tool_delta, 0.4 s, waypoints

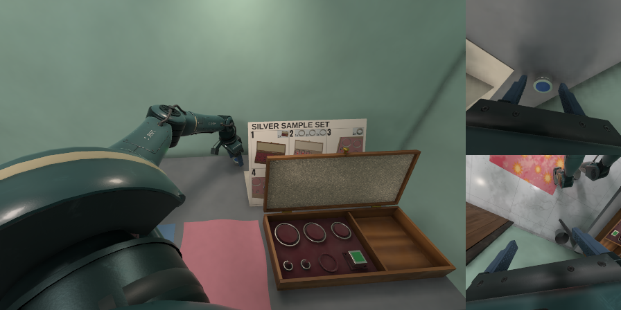R 437 224 -198, 0 100 0, -68 0 74, 110. L 15 540 679, 24 96 16, -56 0 83, 64. Base. Head 47 37. Camera 568, 0 60 80, 100 0 0

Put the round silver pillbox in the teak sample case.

R500500500 L498499508500500500500 B500500500 E499500
